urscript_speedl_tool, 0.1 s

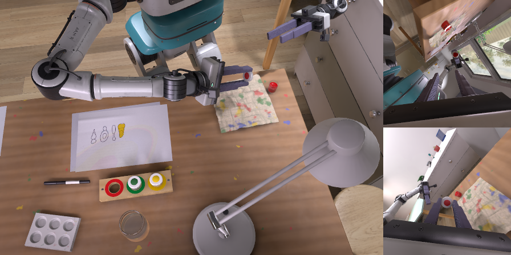R 157 751 590, 81 39 44, -16 86 -48, 35. L 272 740 742, -85 0 -53, 46 -50 -74, 51. Base. Camera 1629, -1 88 48, 100 1 0

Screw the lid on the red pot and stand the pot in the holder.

speedl(in_tool([-0.005, 0.010, 0.065, -0.45, -0.18, -0.38]), a=5) # right
rq_move(205) # right
speedl(in_tool([-0.020, -0.045, -0.090, -0.03, -0.08, 0.91]), a=5) # left
rq_move(153) # left
set_base([0.000, 0.000, 0.00])
